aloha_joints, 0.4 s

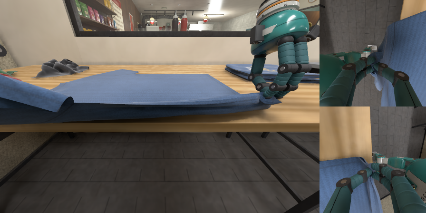R joints 98 72 -73 105 112 -99 -125, 403 -241 861, -45 -1 -89, -89 -1 45, 0, tips 0 -9 145, 12 4 146, -12 4 146. L joints 127 91 -99 128 -61 86 58, 326 262 918, -33 -1 -94, 94 1 -33, 0, tips 0 9 145, 12 -2 147, -12 -3 146. Torso joints 397. Base. Head 0 30. Camera 188 0 947, 87 0 -50, 0 -100 0
[2.211, 1.591, -1.732, 2.236, -1.057, 1.505, 1.015, 0.00, 0.000, 0.009, 0.145, 0.012, -0.002, 0.147, -0.012, -0.003, 0.146, 1.704, 1.263, -1.274, 1.829, 1.960, -1.723, -2.188, 0.00, 0.000, -0.009, 0.145, 0.012, 0.004, 0.146, -0.012, 0.004, 0.146, 0.397, 0.000, 0.000, 0.000, -0.002, 0.522]

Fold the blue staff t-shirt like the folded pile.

[2.262, 1.539, -1.730, 2.101, -1.031, 1.555, 0.956, 0.00, 0.000, -0.023, 0.123, 0.012, 0.024, 0.130, -0.012, 0.021, 0.131, 1.712, 1.224, -1.277, 1.741, 1.988, -1.773, -2.225, 0.00, 0.000, 0.023, 0.124, 0.012, -0.019, 0.132, -0.012, -0.021, 0.131, 0.397, 0.000, 0.000, 0.000, -0.003, 0.522]
